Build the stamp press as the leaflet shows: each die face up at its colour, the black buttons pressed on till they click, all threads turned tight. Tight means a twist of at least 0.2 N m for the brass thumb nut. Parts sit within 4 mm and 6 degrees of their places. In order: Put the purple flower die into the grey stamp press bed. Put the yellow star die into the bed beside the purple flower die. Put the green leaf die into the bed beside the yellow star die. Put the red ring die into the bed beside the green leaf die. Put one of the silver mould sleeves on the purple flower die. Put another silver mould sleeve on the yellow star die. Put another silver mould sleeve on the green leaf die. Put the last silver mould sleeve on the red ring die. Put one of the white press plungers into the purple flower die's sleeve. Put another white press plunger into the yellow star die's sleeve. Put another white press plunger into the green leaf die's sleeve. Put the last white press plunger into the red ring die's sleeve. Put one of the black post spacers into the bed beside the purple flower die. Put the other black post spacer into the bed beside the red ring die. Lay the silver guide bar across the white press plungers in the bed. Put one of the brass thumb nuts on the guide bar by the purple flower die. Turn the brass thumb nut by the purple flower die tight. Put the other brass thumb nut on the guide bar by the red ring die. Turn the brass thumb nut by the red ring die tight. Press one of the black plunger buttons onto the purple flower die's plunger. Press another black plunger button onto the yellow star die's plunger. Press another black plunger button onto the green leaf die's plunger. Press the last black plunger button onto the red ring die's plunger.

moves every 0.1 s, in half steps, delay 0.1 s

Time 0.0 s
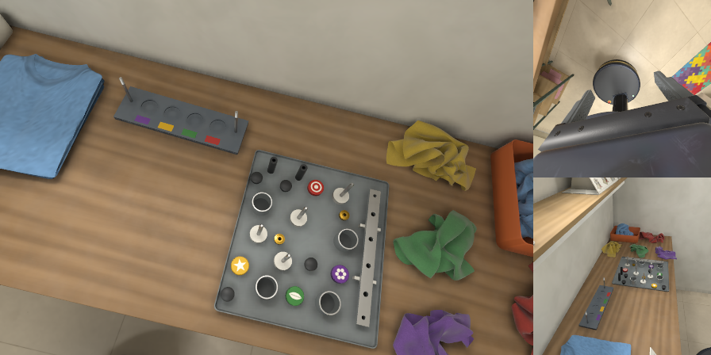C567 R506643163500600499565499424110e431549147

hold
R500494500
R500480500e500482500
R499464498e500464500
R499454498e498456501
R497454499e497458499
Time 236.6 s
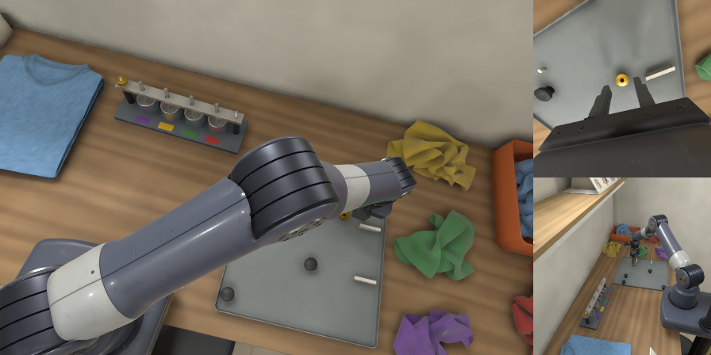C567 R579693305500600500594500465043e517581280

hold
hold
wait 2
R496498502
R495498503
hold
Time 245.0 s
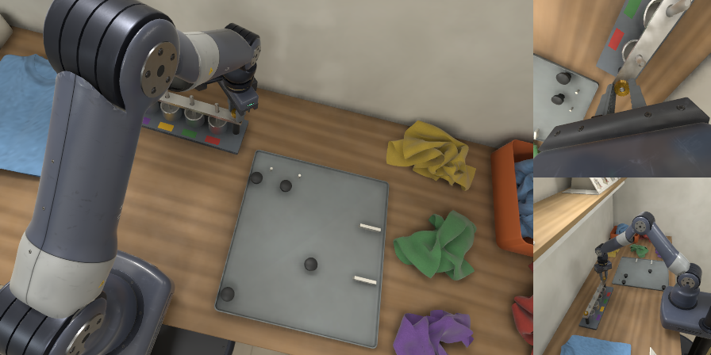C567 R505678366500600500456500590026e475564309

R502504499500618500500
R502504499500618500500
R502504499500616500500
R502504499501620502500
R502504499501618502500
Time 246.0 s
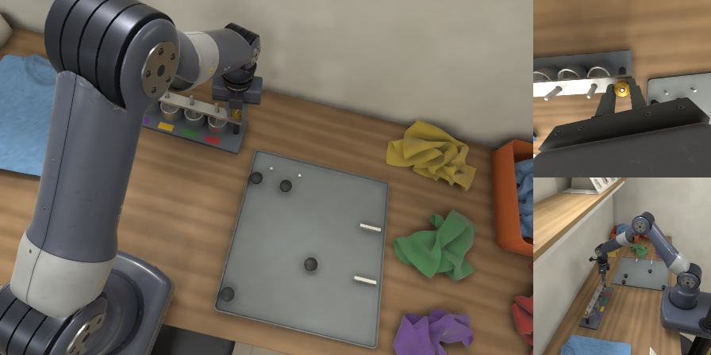C567 R505678366500600500596500472026e475564309

R501504497500618500500
R501504497500616500500
R501504497499618503500
R501504497501618502500
R501504497500618500500
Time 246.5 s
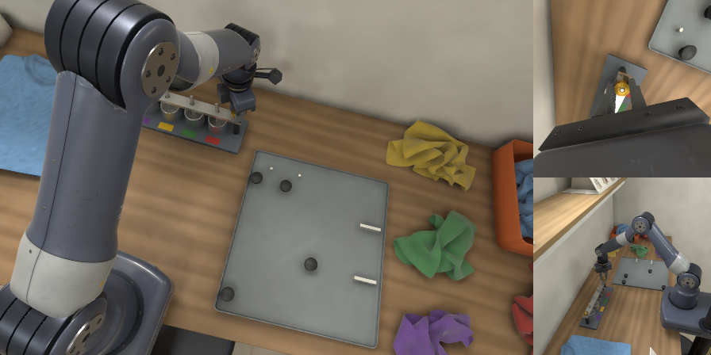C567 R505678366500600500528500404026e475564309

R501504497500618500500
R501504497500618500500
R501504497500618500500
R501504497500618500500
R501504497498618501500
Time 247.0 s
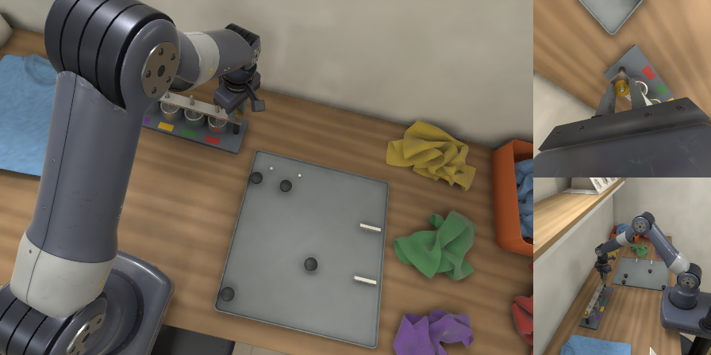C567 R505678366500600500419501441026e475564309

R501504497501614502500
R501504497500594500500
R501502497500568500500
R501502497500538500500
hold
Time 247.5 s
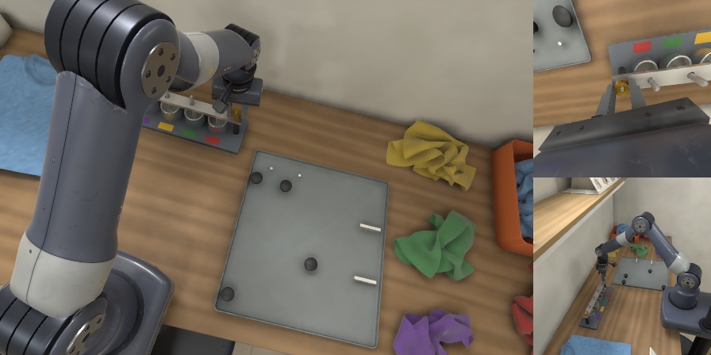C567 R505678366500600501402500518026e475564309

hold
R502504499500500500510
R502504499500500500508
hold
R499498498
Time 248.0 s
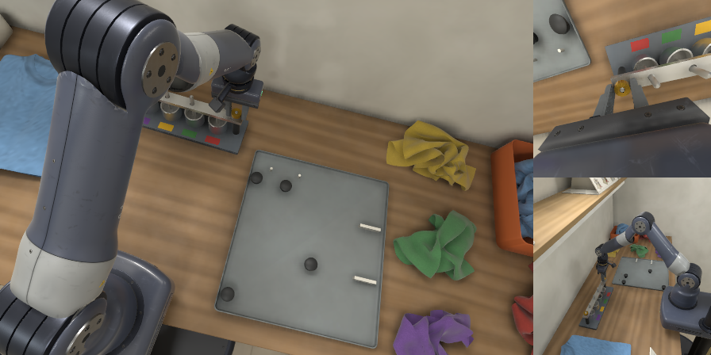C567 R506679366500600500403500523034e475564309

R498496496500496500500
R499498498500476500500
R501498497500450500500
R499498498500420500500
R499498498500396500500
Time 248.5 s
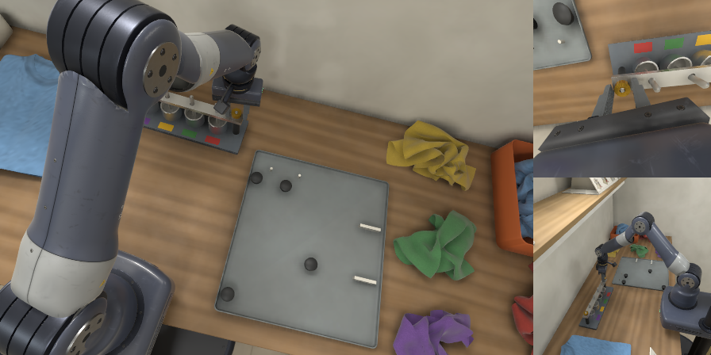C567 R506679366500600500400500496034e475564309

R499500498500384500500
R501498497500382500500
R501498497502384499500
R499498498502384499500
R499498498500384500500
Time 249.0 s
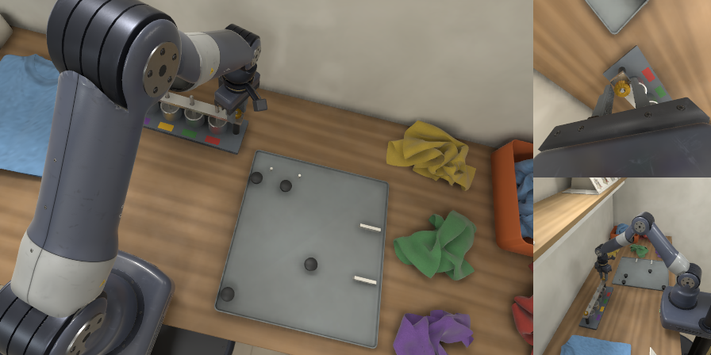C567 R505679366500600500457501410034e475564309

R499498498500382500500
R501500497500386500500
R501498497500384500500
R499498498500384500500
R499498498500384500500
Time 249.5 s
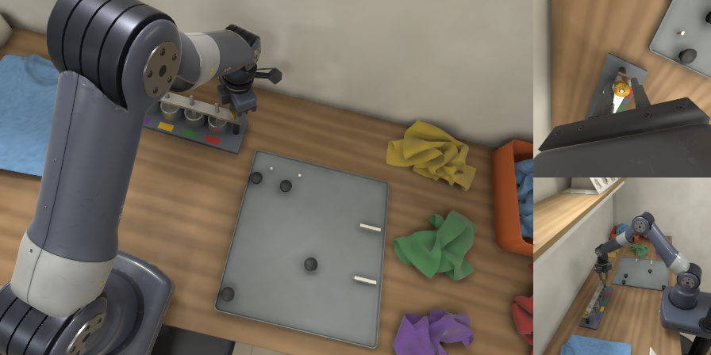C567 R505678366500600500561500421034e475564309

R499498498502384499500
R501498497502384499500
R501498497500384500500
R499500498499382498500
R499500498502384499500
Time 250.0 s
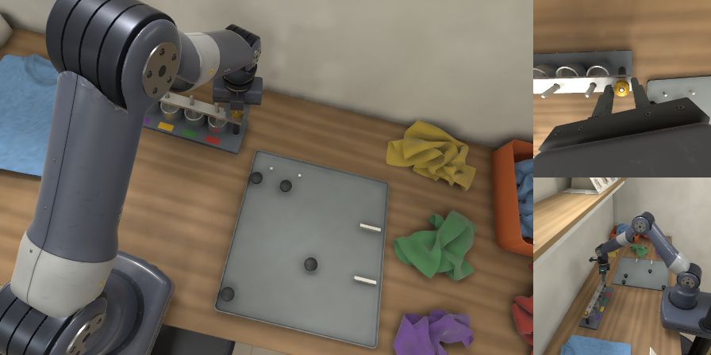C567 R505678366500600500600500509034e475564309

R499498498500384500500
R501498497500384500500
R499498498502382499500
R501498497502384499500
R499498498499384498500
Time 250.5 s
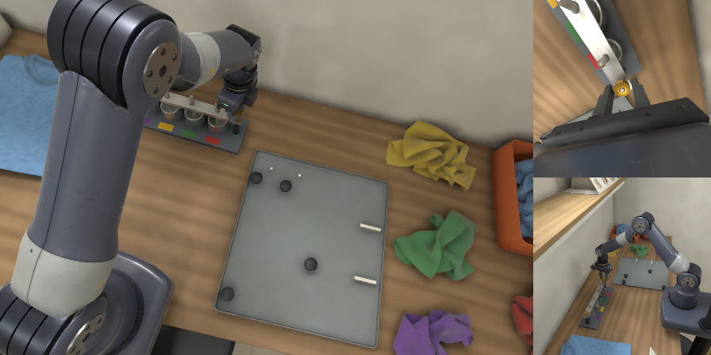C567 R505678366500600500537500593034e475564309

R500500500500384500500
R500498500502386499500
R501498497502408499500
R499498498500436500483
R499498498500466500500
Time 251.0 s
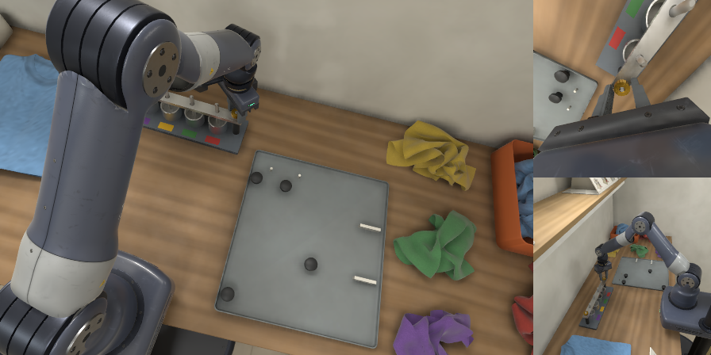C567 R505678366500600500439500579034e475564309

R501498497500488500500
hold
R501498497500506500500
R501498497500526500500
R501498497500550500500
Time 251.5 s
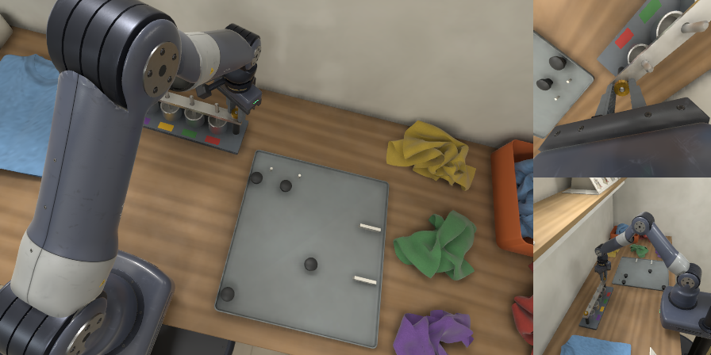C567 R505678366500600500430500572026e475564309

R501498497500580500500
R499498498500606500500
R499498498500614500500
R499498498500616500500
R499498498500618500500
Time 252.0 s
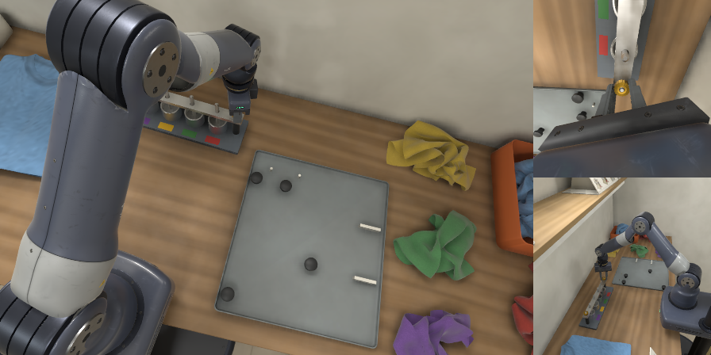C567 R505678366500600500499500600026e475564309

R499498498500618500500
R499498498501616502500
R499498498501616502500
R499498498500616500500
R501498497500616500500
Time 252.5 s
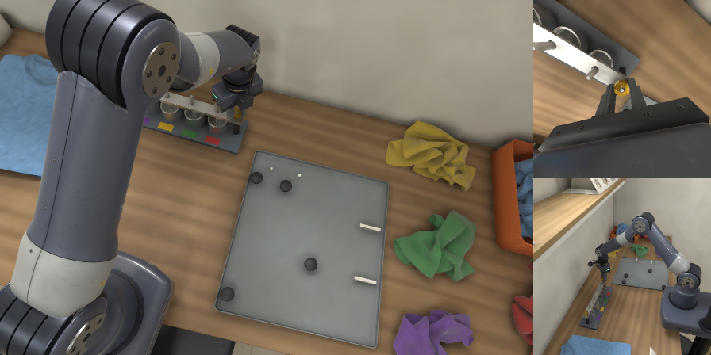C567 R505678366500600500589499545026e475564309

R502498499501616502500
R502498499501616502500
R502498499501616502500
R502498499501618502500
R502498499501616502500
